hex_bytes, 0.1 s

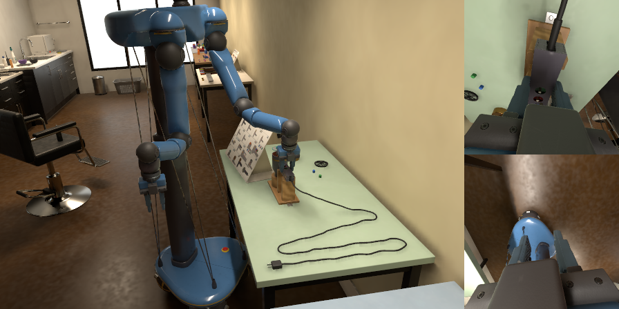R -320 698 1144, 0 100 0, -97 0 -23, 40. L 216 727 1480, -3 97 26, -99 0 -14, 37. Base. Camera 886, -2 40 92, 100 5 0

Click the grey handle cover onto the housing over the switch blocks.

80080080080080080092C7F78057D4800800800FFF800800800
